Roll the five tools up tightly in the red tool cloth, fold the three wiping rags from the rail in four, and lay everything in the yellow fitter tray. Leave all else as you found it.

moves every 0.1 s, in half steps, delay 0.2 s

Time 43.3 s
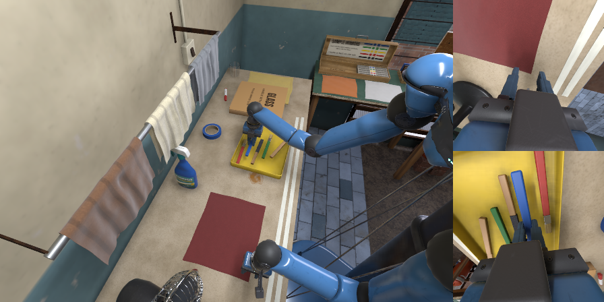C548 R532739469500600500406500534015e593689418 L519742313483599505594517472040e601704283

R488500424498498501500
R484500417
R482498411
R483498409500498500500
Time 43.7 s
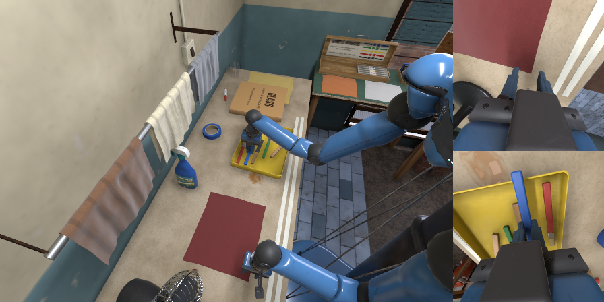C548 R529739453500600500406500533015e595693409 L519742313483599505594517472040e601704283

R482500405
R480500401
R482498400497498499500
R482498398
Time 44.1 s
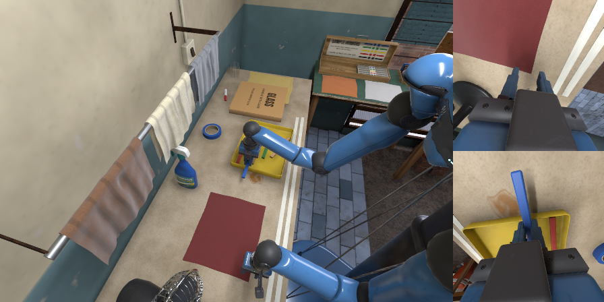C548 R524739432500600500405500532015e597696400 L519742313483599505594517472040e601704283

R480500399500498500500
R480500401
R480498401
R481498403498498501500
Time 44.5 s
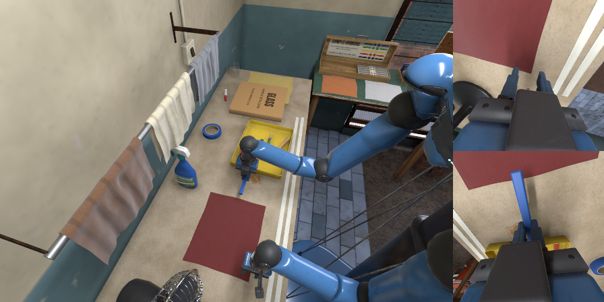C548 R520739410500600500405500531015e596697392 L519742313483599505594517472040e601704283

R482498407
R482500413
R482498417
R483498421498498501500
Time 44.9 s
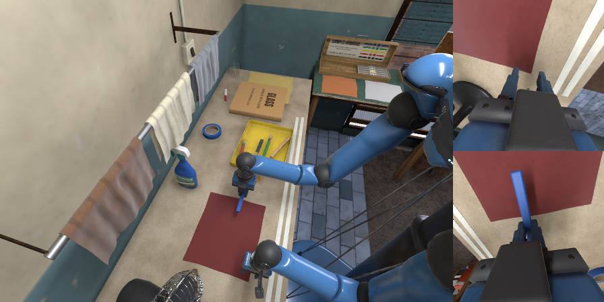C548 R516739389500600500405500530015e594696386 L519742313483599505594517472040e601704283

R485498427
R488500436
R489498444500500500500
R491498455
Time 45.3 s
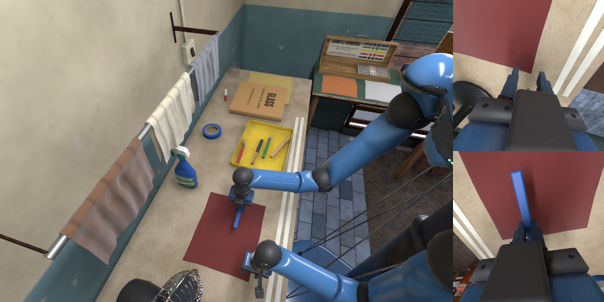C548 R512738372500600500404500529015e590694380 L519742313483599505594517472040e601704283

R491500463
R494504470
R496508476
R496514476
